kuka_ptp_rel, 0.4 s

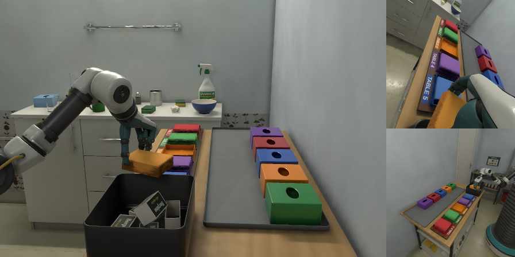R joints 26 11 104 29 -95 -21, 530 -232 149, -1 0 -100, 86 51 -1, 73, tips 15 0 124, 24 88 125, 6 89 125, -10 43 56, -22 41 51. Torso joints 399. Base. Camera 127 -1078 486, 55 79 -28, 82 -57 -1

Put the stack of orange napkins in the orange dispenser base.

PTP_REL {A1 0.20, A2 -0.11, A3 -0.39, A4 -0.12, A5 0.06, A6 -0.14}
GRIP(58.4)
SET_base({forward 10.1, left 2.0, turn_left 0.94})
